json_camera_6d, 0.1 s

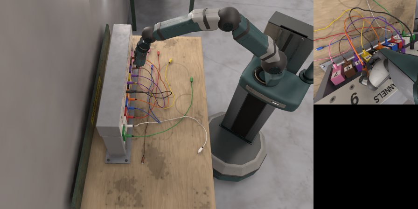R -121 -250 1446, -49 -18 85, 1 98 21, 3, tips 18 33 106, 18 58 108, 7 45 63. Base. Camera 1340, 0 -54 -84
{"arm": {"position": [-0.121, -0.250, 1.446], "rotation": [0.869, -0.110, 0.482, 0.009, 0.978, 0.208], "gripper": 0.003, "thumb": [0.018, 0.033, 0.106], "index": [0.018, 0.058, 0.108], "middle": [0.007, 0.045, 0.063]}, "base": [0.000, 0.000, 0.000]}

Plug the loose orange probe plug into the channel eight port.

{"arm": {"position": [-0.125, -0.250, 1.446], "rotation": [0.869, -0.110, 0.483, 0.009, 0.978, 0.208], "gripper": 0.000, "thumb": [0.018, 0.038, 0.104], "index": [0.019, 0.051, 0.105], "middle": [0.007, 0.044, 0.063]}, "base": [0.000, 0.000, -0.001]}
